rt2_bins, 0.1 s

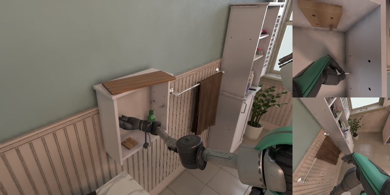R 245 -484 430, 74 36 -57, 11 -90 -42, 96, tips 15 -12 123, 21 106 124, 4 106 125, -13 107 122, -28 104 102. L 744 277 169, 40 73 56, -82 1 58, 0, tips 15 -43 124, 16 -54 126, 6 -44 72, -10 -40 63, -21 -39 57. Camera 45 685 704, 66 -60 -45, -68 -73 -2

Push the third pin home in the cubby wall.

0 129 122 126 129 128 128 0 128 128 128 128 128 128 128 128 128 128 128 128 128 128 128 128 136 128 128 128 128 255 128 128 128 128 128 128 128 128 127 128 127 128 128 127 127
